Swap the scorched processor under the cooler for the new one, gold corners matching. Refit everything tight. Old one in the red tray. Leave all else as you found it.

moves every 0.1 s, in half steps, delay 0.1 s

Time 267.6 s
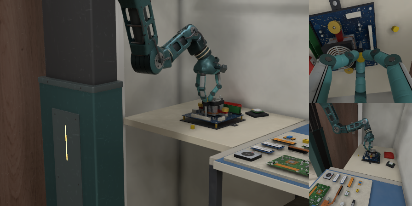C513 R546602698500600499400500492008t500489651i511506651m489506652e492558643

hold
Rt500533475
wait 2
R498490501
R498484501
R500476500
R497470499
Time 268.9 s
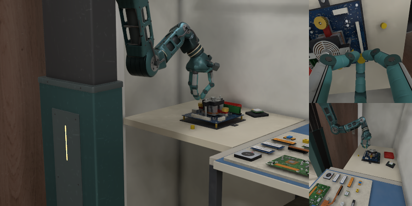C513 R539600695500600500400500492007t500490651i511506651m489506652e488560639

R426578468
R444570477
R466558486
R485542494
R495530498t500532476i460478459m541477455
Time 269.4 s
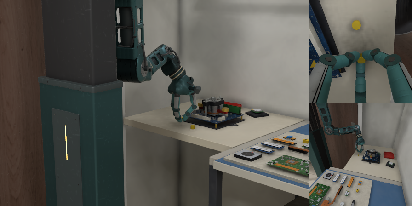C513 R522620688500600499400500492007t500490651i511506651m489506652e480562626

R498514501
R500504500
hold
hold
Rt500518490i476487483m525486482
R500502500t500499500i499500500m501500500
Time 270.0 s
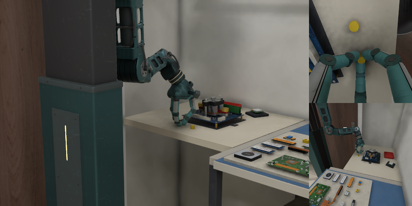C513 R522623688500600500400500492007t500490651i511506651m489506651e479562626

Ri501500500m499500500
Rt500499500m499501500
Rt500500499i501500500m499501500
Rt500499499i502501500m498501500
Rt500493500i506503500m494504500
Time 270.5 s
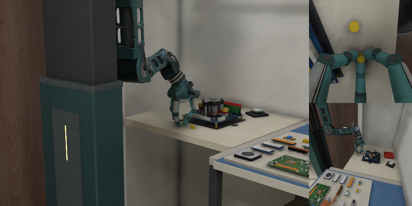C513 R522623688500600500400500492012t500486652i513508652m487507652e479562626

Rt500491501i507504501m492504501
R500500500t500495501
R500482500t500490501i510506501m490506501
R503460501500502500500t500485500i515509500m485509500
R513436508500510500500t500484500i514508500m487508500
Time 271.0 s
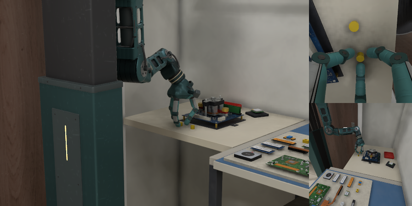C513 R522621688500600500400500492030t500477652i520512652m479512652e479562625

R531420517500524500500t500485500i513507500m487507500
R557424531500544500500t500485500i512507500m488507500
R578440543500560500500t500487500i511506500m489506500
R589456550498568501500t500492500
R591468549498570501500
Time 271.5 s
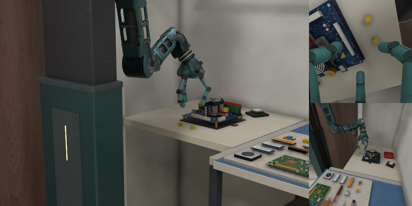C513 R533603694500600501403500523077t500452652i540523652m460523652e487560640

R583480544500566500500
R570492537499556498500
R544510523499534498500
R520528510500516500500
R505536502
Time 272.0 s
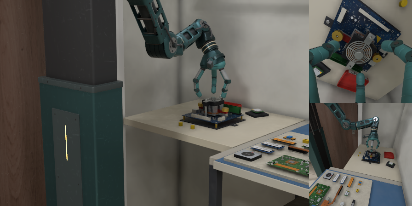C513 R552599705500600500427500568084t500449652i544525652m456525652e504548662

R501532502
R500522500
hold
hold
hold
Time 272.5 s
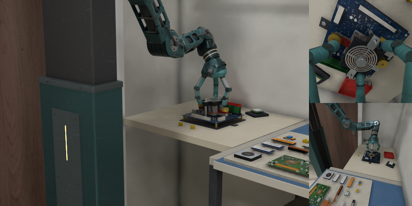C513 R554606705500600500430500571084t500449652i544525652m456525652e505547663

Rt500506500i495497500m505497500
Rt500511500i490494500m510494500
Rt500512500i490494500m510494500
Rt500512500i490494500m510494500
Rt500499500i498499500m502499500
Rt500500499i494496498m506496498
